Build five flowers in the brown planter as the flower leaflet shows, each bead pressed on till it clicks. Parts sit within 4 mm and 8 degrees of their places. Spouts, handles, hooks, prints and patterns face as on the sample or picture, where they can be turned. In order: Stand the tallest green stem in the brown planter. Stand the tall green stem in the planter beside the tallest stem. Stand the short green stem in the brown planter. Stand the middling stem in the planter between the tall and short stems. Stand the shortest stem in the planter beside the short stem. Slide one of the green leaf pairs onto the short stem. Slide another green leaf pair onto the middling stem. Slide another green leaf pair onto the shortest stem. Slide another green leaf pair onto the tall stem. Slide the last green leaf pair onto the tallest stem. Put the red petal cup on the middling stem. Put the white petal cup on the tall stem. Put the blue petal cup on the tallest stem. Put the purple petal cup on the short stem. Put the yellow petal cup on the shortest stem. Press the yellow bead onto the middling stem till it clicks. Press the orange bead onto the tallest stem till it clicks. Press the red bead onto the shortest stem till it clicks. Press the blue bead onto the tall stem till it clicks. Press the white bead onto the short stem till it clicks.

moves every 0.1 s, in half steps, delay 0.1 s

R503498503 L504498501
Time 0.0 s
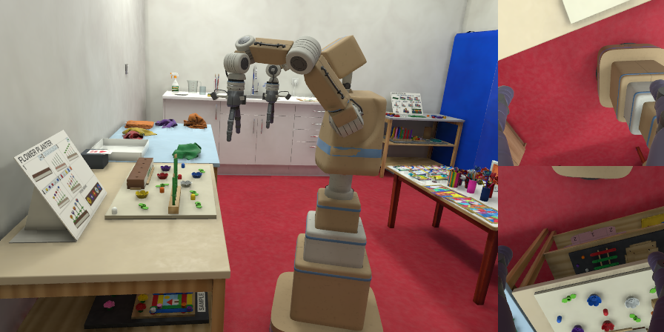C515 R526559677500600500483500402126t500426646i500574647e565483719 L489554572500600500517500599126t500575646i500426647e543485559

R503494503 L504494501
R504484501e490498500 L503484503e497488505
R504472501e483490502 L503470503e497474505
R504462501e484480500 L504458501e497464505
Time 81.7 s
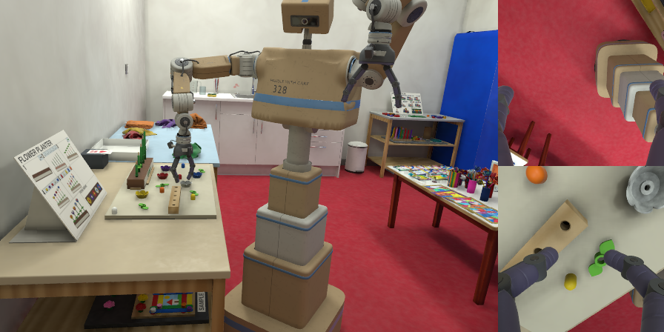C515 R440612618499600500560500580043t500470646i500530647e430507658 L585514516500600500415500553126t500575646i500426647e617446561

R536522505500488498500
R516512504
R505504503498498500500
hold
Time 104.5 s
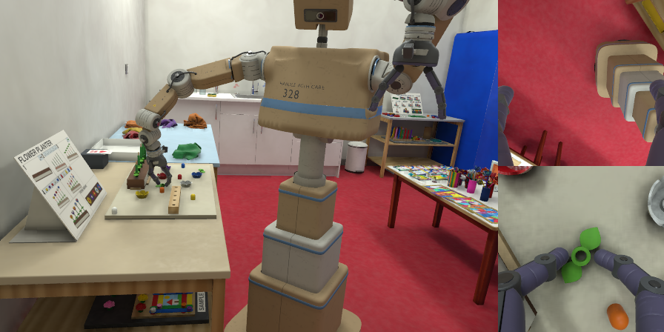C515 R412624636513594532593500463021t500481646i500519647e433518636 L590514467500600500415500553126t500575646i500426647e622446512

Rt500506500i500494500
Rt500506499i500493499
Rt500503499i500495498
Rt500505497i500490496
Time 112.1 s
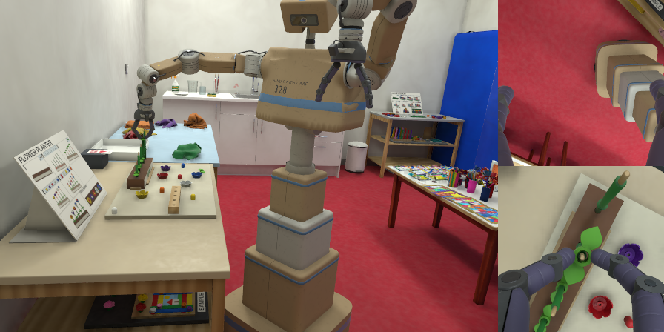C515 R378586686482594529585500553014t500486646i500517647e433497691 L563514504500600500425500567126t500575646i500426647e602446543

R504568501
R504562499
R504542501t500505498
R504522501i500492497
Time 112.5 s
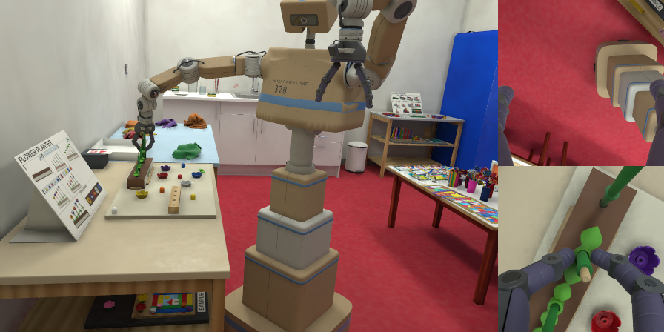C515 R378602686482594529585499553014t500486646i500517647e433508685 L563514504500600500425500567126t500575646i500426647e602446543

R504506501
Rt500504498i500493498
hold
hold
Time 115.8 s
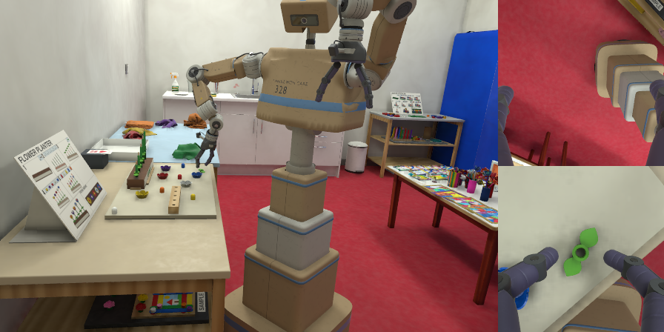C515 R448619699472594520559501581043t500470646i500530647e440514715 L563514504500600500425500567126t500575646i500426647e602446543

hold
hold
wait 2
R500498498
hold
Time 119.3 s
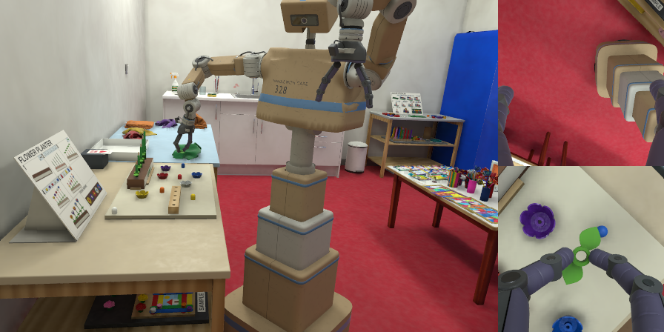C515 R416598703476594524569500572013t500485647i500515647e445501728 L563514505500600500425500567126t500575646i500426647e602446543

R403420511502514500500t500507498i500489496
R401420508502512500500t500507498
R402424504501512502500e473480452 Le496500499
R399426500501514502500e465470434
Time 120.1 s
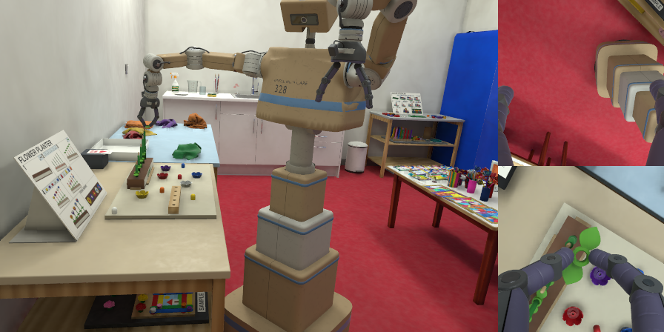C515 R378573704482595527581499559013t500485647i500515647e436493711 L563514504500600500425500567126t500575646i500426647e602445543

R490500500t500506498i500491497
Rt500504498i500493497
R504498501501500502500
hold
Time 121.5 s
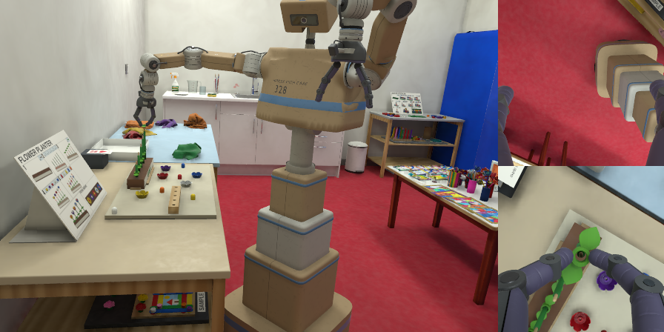C515 R376573704481594528582499557013t500485646i500515647e435493706 L563514505500600500425500567126t500575646i500426647e602445543

R506524501
R504538501500502500500
R504548501
R504560501
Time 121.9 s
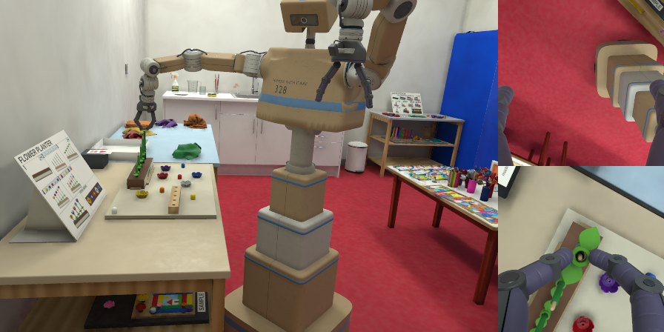C515 R376581704482594529584500554013t500485646i500515647e434497704 L563514505500600500425500567126t500575646i500426647e602445543

R504568501
R504566501
R504558501
R504540499t500506498i500492497
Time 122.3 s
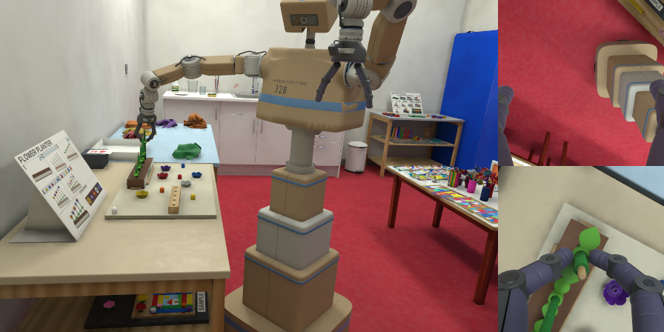C515 R376596704482594529584499554013t500485646i500515647e434505699 L563514505500600500425500567126t500575646i500426647e602445543

R504520501i500491497
Ri500492497
Rt500505499i500493498
hold
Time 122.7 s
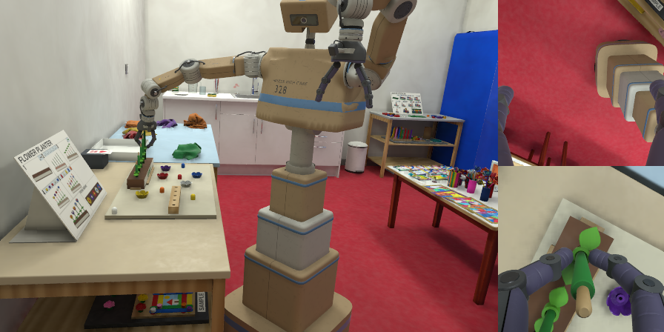C515 R376600704481594529584500555013t500485646i500515647e434507698 L563514505500600500425500567126t500575646i500426647e602445543

hold
Rt500504498i500494498
Rt500501499i500498499
Rt500499500i500501500
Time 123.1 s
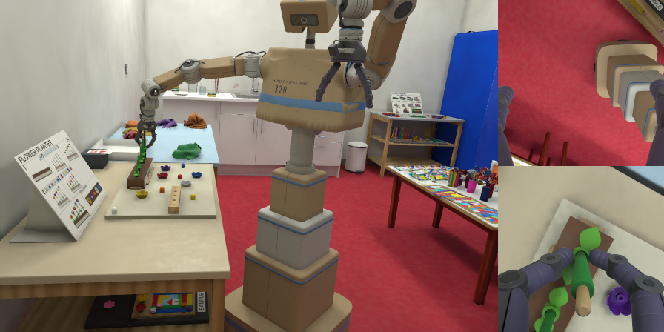C515 R376600704481594529584500555014t500485647i500515647e434507698 L563514505500600500425500567126t500575646i500426647e602445543

R504494499t500497500i500503500
R505486497t500495500i500505500
R504476493498498501500t500484499i500516499
R504462474498492500500t500475499i500526499
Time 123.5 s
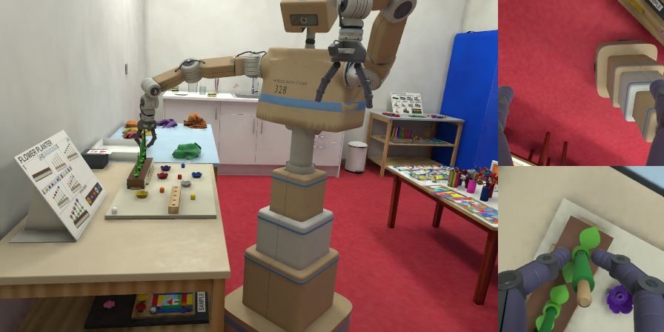C515 R376599704481594529584500555022t500480647i500519647e434506699 L563514505500600500425500567126t500575646i500426647e602445543

R504450451497488497500t500475500i500526500
R511444424495482497500t500484500
R519446406495476497500
R534450405495472495500
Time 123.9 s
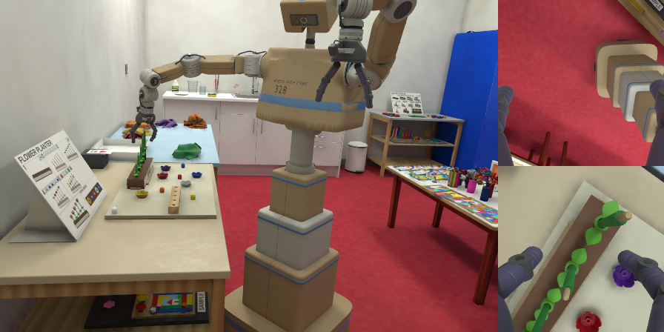C515 R378588688479595522575501566076t500453646i500546647e433499699 L563514504500600500425500567126t500575646i500426647e602445543

R549462411495472495500
R564490423494474492500
R573520440494476492500e500500498 Le492504498
R573558456496478493500
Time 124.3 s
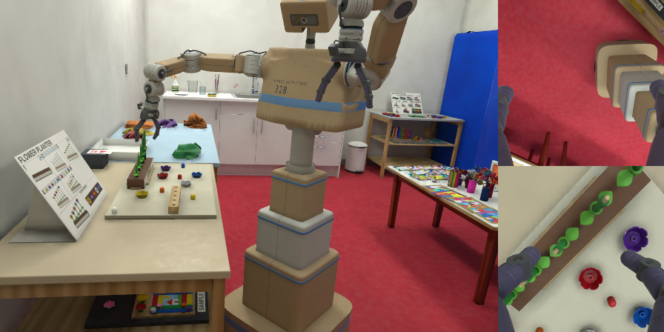C515 R388585672480597515562501578077t500453646i500547647e433496699 L563514504500600500425500567126t500575646i500426647e602445543

R567584471497482495500
R563598481497484495500
R555596487495488495500
R543588492497490497500
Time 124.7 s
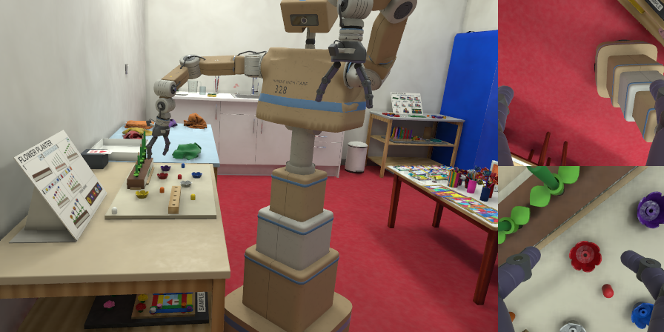C515 R402603666481598511551500586077t500453646i500547647e433502698 L563514504500600500425500567126t500575646i500426647e602446543

R532572498498492500500
R519544499498496500500
R508522500
R502508500
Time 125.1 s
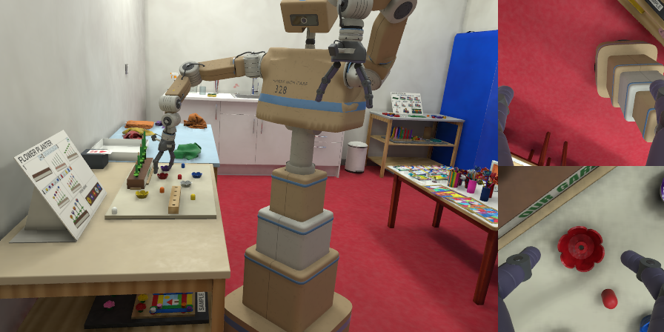C515 R407617665482598510547500588077t500453646i500547647e434510695 L563514504500600500425500567126t500575646i500426647e602446543

hold
hold
hold
R503500503t500512500i500489500
R503506503
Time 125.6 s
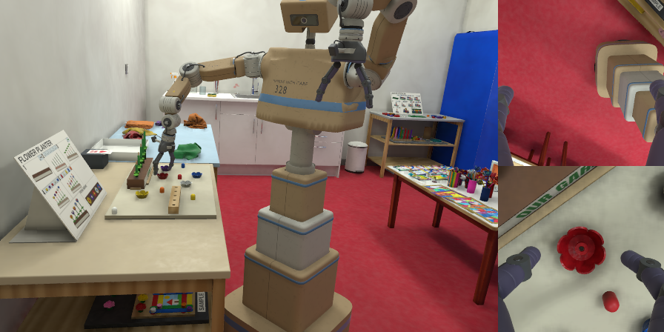C515 R407618665482598509547500588074t500455647i500545647e434511695 L563514504500600500425500567126t500575646i500426647e602446543

R501512502500500498500t500511500i500488500
R501516502t500502499i500496499
R502514500t500502499i500496499
R502508500
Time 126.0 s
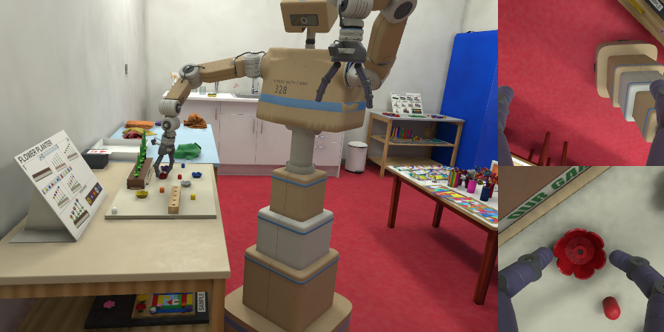C515 R407622665483598510547500588054t500465646i500535647e434513694 L563514504500600500425500567126t500575646i500426647e602446543

Rt500503500i500497500
hold
Ri500497500
hold
Rt500502500i500496500
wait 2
Rt500503500
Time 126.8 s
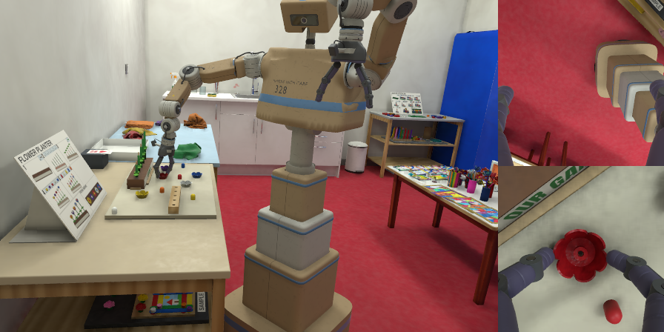C515 R407623665483598509547500588048t500467646i500532647e435514693 L563514504500600500425500567126t500575646i500426647e602446543

hold
R502486500
R500472502498498501500
R491446502500494500500t500501500
R482422506500492500500i500498500
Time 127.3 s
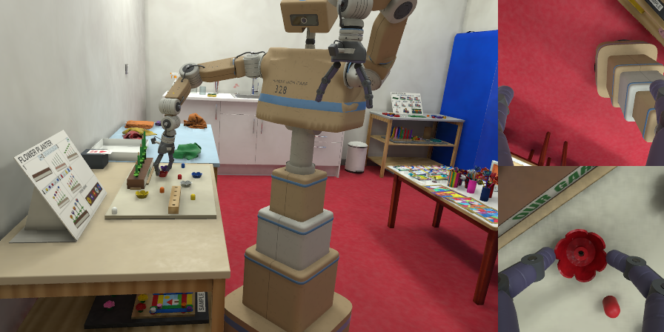C515 R406619666482598509546501589047t500468646i500532647e434512695 L563514504500600500425500567126t500575646i500426647e602446543

R474402506500488500500
R466388506500484500500i500499500
R459382508502482500500e498444516
R456386510502480500500
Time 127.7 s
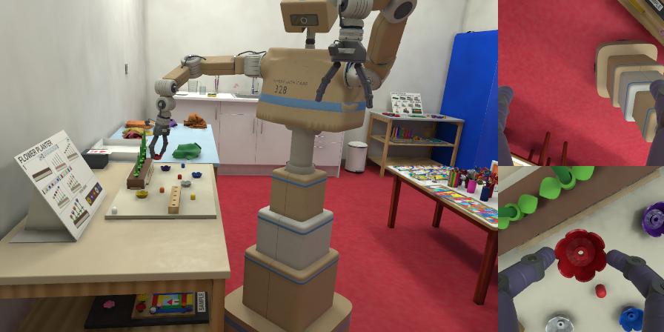C515 R399597666481598506537501593048t500468646i500532647e434502702 L563514505500600500425500567126t500575646i500426647e602446543

R449406508502478500500
R442428510502474500500
R444464509502476500500
R453494507500480500500
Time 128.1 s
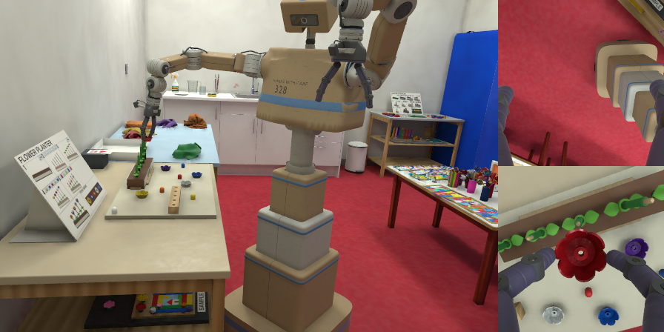C515 R387579668480598503520501598048t500468646i500532647e434493704 L563514504500600500425500567126t500575646i500426647e602446543

R474510504500488500500
R493510502
R502504500
R504500501500500502500
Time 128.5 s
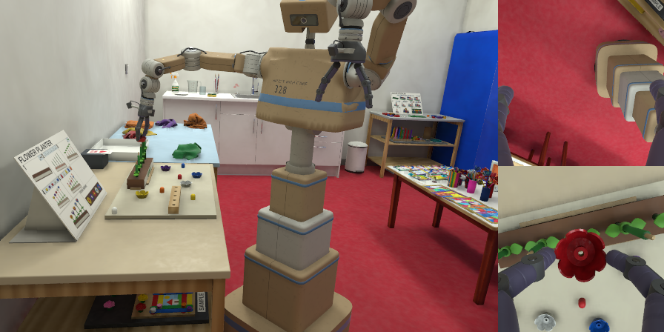C515 R382581669481598502512500599047t500468646i500532647e434494700 L563514505500600500425500567126t500575646i500426647e602446543

hold
hold
R502498499
R504498499502500500500t500500499
R504502499
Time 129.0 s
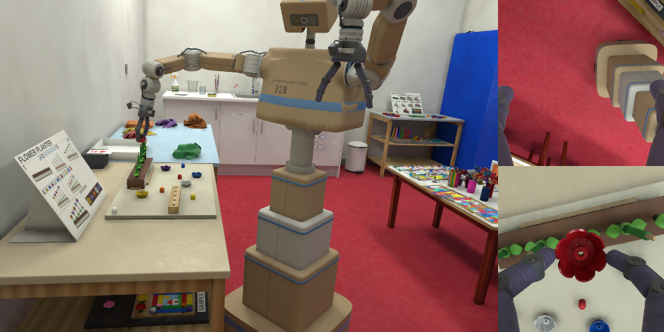C515 R381582669480598502512501599047t500468646i500532647e434494701 L563514505500600500425500567126t500575646i500426647e602446543

R504506499
R504506499
R504504501t500502500i500498499
R502504500i500497499
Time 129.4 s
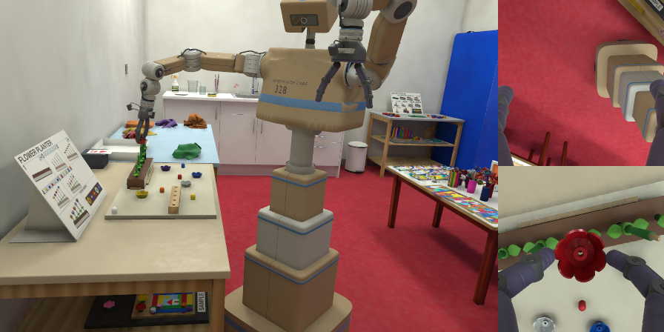C515 R382584669480598503512500599048t500467645i500532647e434495700 L563514505500600500425500567126t500575646i500426647e602446543

R502506500
R504508501
R504510501i500498500
R504506501t500501500i500499500
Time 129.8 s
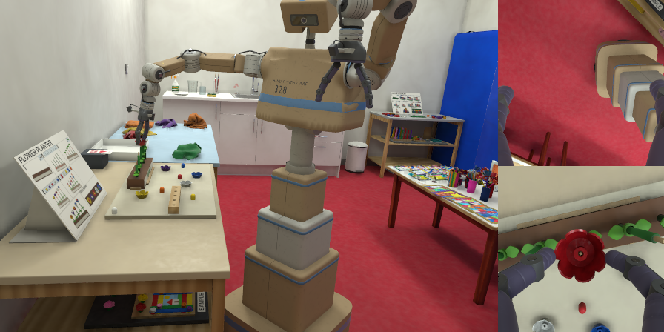C515 R382586669480598503512500599046t500468646i500531646e433496699 L563514504500600500425500567126t500575646i500426647e602446543

R504502501
R504500501
hold
hold
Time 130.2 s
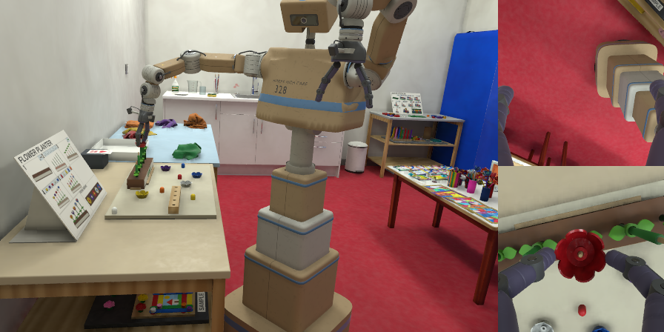C515 R382587669480598503512500599046t500468646i500531646e433497699 L563514505500600500425500567126t500575646i500426647e602446543

Ri500499500
Rt500501500i500499500
R504494501t500499500i500501500
R504492499t500496500i500503500
R509488498500498500500t500494500i500506500
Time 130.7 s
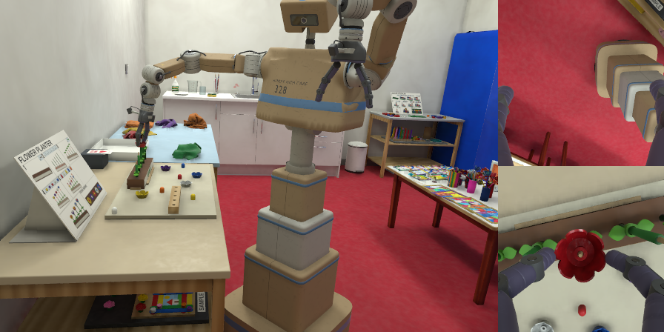C515 R382587669480598503512500599048t500467646i500532646e433497699 L563514505500600500425500567126t500575646i500426647e602446543

R516484494500494500500t500486500i500515500
R537484484500488500500
R560490474500480500500
R581510464500474500500
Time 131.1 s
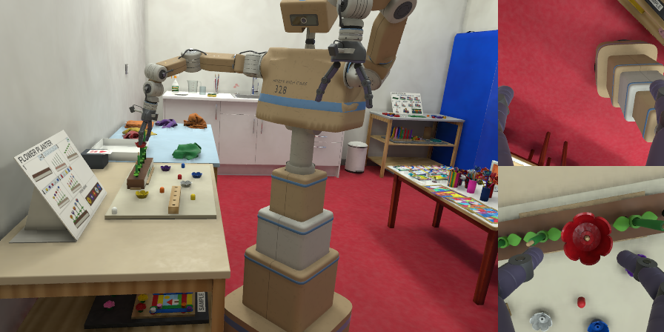C515 R389585665480598501503500600075t500454646i500545647e434495703 L563514505500600500425500567126t500575646i500426647e602446543

R595532458500468500500
R598550454500468500500
R598560454498468500500e495518478
R594562455499468498500
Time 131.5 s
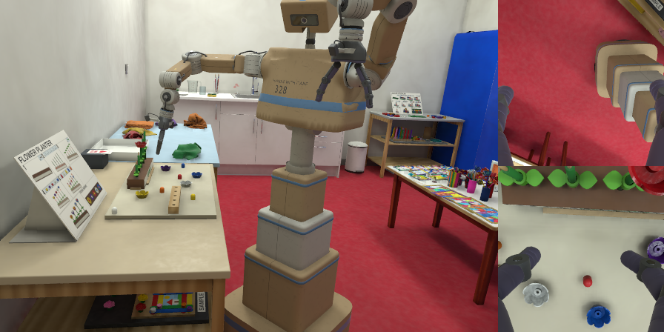C515 R407594657479598497482499598077t500453646i500546646e434498704 L563514505500600500425500567126t500575646i500426647e602446543

R595562458499468498500
R597564458500468500500
R588560460500470500500
R574556467499474498500
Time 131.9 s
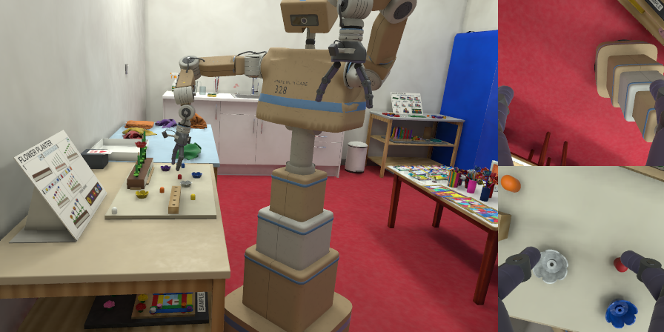C515 R427608647481598493459499591077t500453646i500547646e433504696 L563514504500600500425500567126t500575646i500426647e602446543

R558546475498480500500
R534530486498488500500
R516516496
R504504501
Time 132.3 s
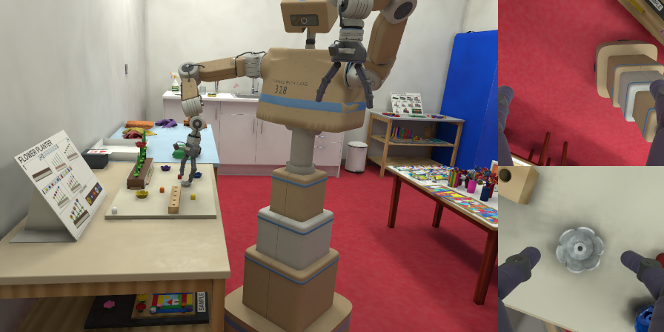C515 R437617642483598490448500585077t500453646i500547646e434511688 L563514504500600500425500567126t500575646i500426647e602446543

R502500500
hold
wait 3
R500496502
hold
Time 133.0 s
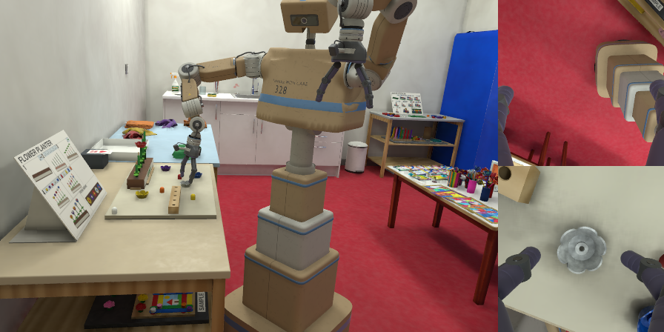C515 R438618642483598490448500585077t500453646i500547646e434512687 L563514504500600500425500567126t500575646i500426647e602446543

R500498502
hold
hold
hold
R501502502t500512500i500488500
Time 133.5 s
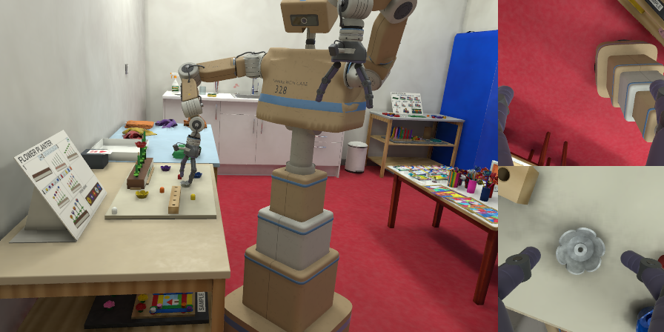C515 R437618642483598490448500585077t500453646i500547646e434512688 L563514504500600500425500567126t500575646i500426647e602446543

R501506502
R502512500t500512500i500488500
R502516500t500502500i500496500
R502514500t500502500i500496500
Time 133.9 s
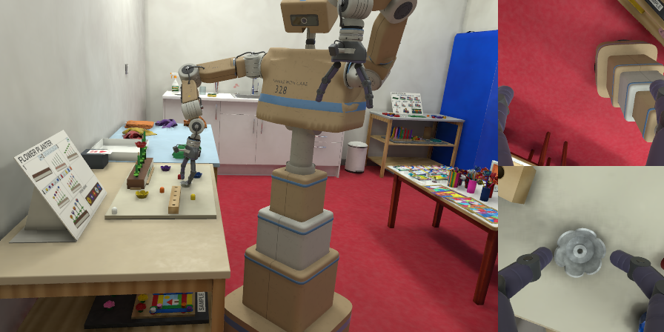C515 R437621642483598490448500585053t500465646i500535646e434514687 L563514504500600500425500567126t500575646i500426647e602446543

R501508502i500498500
R502504500t500503500i500497500
Rt500502500
Rt500502500i500496500
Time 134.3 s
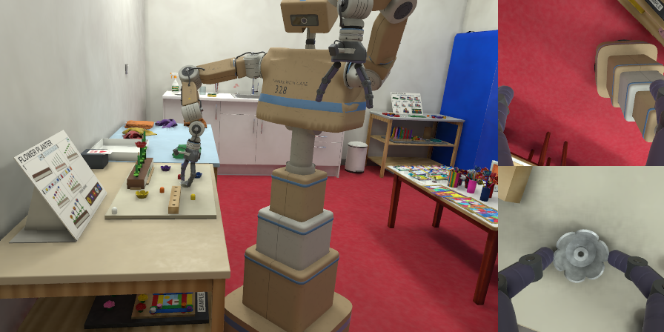C515 R437623642483598490448500585050t500466646i500533647e435515687 L563514504500600500425500567126t500575646i500426647e602446543

Rt500502500
hold
Rt500503499
Ri500496499
hold
R500496502t500502500
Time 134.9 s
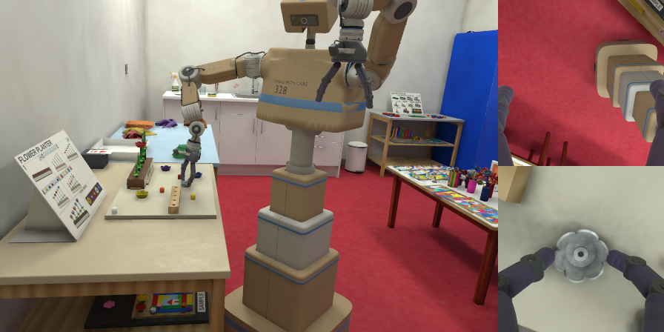C515 R437623642483598490448500585048t500467646i500532647e435515687 L563514504500600500425500567126t500575646i500426647e602446543

R497488503500502500500
R492478508500506502500
R476458521500516502500
R458442537502526500500i500498500
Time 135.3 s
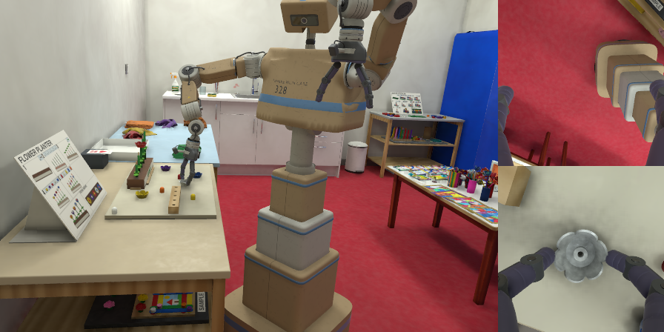C515 R436621643482598490450500586047t500467646i500531646e434513688 L563514504500600500425500567126t500575646i500426647e602446543

R440430549500536500500
R428420558500544500500t500501500i500499500
R425420562500546498500e504452549
R421418561502548500500i500499500e506458543
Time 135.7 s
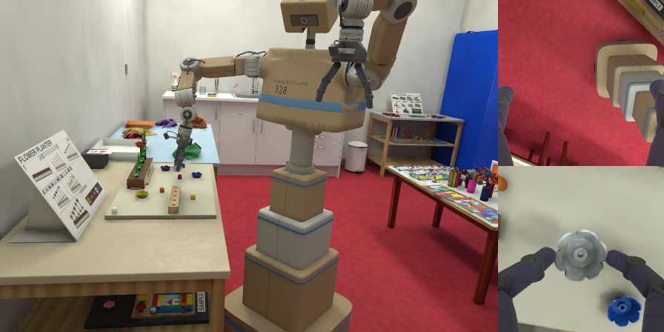C515 R421604655480598495478500598047t500468646i500531646e434502703 L563514504500600500425500567126t500575646i500426647e602446543

R423420559502546500500e507470537
R423418561502546500500e505474528
R421420561502548500500e506474518
R419426562502550500500
